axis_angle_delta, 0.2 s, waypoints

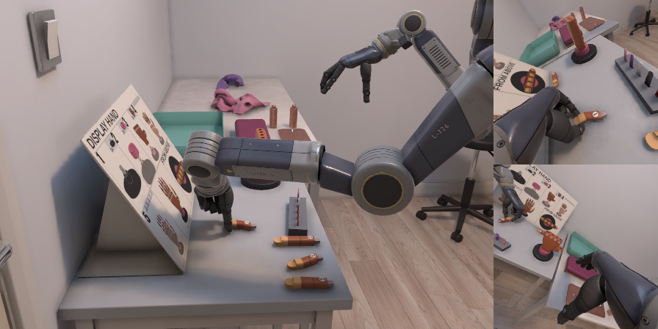R 401 -301 221, 19 5 -98, 95 25 20, 96, tips 15 -12 123, 21 106 124, 4 106 125, -13 107 122, -28 104 102. L 581 117 17, -16 -7 -98, -45 89 0, 7, tips 15 -30 124, 16 -60 126, 6 -43 74, -10 -40 66, -21 -39 59. Base. Camera 273 883 494, 30 -87 -38, -94 -33 0

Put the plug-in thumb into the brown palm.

right position: 0.0 0.0 0.0
left position: 0.0 0.0 0.3; rotation: -1.00 -0.02 0.00 0.8; gripper: 0.0; thumb: 0.1 -1.2 -0.4; index: 0.1 1.2 -0.3; middle: 0.0 0.0 -0.4; ring: 0.0 0.0 -0.5; little: 0.1 -0.1 -0.4
base: 0.0 0.0 0.0
